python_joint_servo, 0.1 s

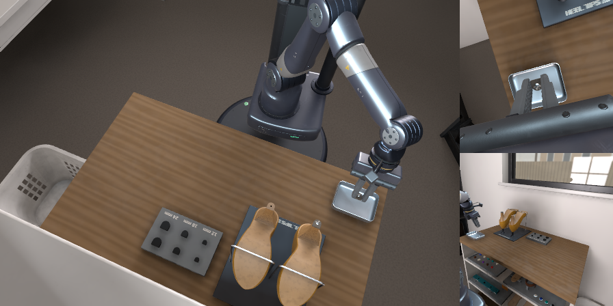R joints -39 23 77 -16 68 53, 476 268 101, 34 -6 -94, -15 -99 1, 17. Torso joints 273. Base. Camera 891 -4 978, -45 -10 -89, -25 97 2
arm.servo_j([-0.689, 0.398, 1.337, -0.285, 1.185, 0.919])
arm.gripper.move(0.017)
torso.move(0.273)
base.move(0.000, 0.000, 0.000)

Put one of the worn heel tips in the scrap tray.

arm.servo_j([-0.756, 0.435, 1.361, -0.301, 1.144, 1.004])
arm.gripper.move(0.000)
